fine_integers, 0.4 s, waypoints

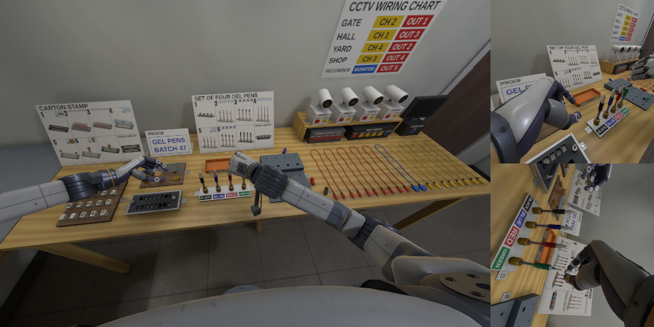R 536 -51 177, 73 -24 -64, 37 92 8, 1, tips 15 33 125, 16 55 126, 7 43 71, -10 41 63, -21 39 58. L 533 249 175, 3 -73 -68, -92 24 -30, 10, tips 15 -29 124, 15 -64 125, 7 -44 74, -10 -40 66, -21 -39 60. Base. Head -7 49. Camera 128 -9 655, 66 -8 -75, -12 -99 0
53607,-5115,17699,4714,22174,-1180,149,1532,3275,12490,1597,5529,12643,653,4319,7135,-964,4086,6344,-2137,3899,5800,53344,24892,17482,14252,-21131,9452,1000,1521,-2898,12403,1544,-6428,12486,651,-4369,7410,-992,-4007,6596,-2101,-3897,5952,0,0,0,-1196,8491

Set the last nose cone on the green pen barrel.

53481,-4766,16027,4860,22263,-900,0,1464,3675,12454,1624,5166,12540,651,4317,7122,-967,4096,6325,-2116,3898,5795,53343,24892,17479,14253,-21130,9451,1019,1524,-2852,12404,1533,-6443,12485,642,-4362,7338,-995,-4005,6598,-2069,-3901,5964,0,-21,1,-1187,8494
